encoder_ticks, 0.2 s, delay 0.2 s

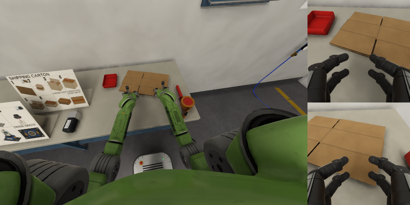R joints -8 -24 49 78 8 -62 117, 608 -149 86, 77 0 -64, 0 -100 0, 40, tips 18 -28 147, 18 28 146, -18 28 147, -18 -28 147. L joints -18 -32 71 55 -4 -55 129, 608 91 83, 77 0 -64, 0 -100 0, 41, tips 18 28 147, 18 -28 147, -18 -28 147, -18 29 147. Torso joints 782. Base. Head -9 58. Camera 100 -11 754, 52 -8 -85, -16 -99 0
1952,1771,2600,2941,2144,1338,3383,40,18,-28,147,18,28,146,-18,28,147,-18,-28,147,1848,1681,2857,2679,2004,1423,3514,41,18,28,147,18,-28,147,-18,-28,147,-18,29,147,782,0,0,2048,1943,2713

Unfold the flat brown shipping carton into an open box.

1898,1875,2569,2847,2015,1318,3570,40,18,-28,147,18,29,147,-18,28,147,-18,-28,147,1908,1814,2808,2579,2118,1474,3327,40,18,29,146,18,-29,147,-18,-29,147,-18,28,147,782,0,0,2048,1943,2713
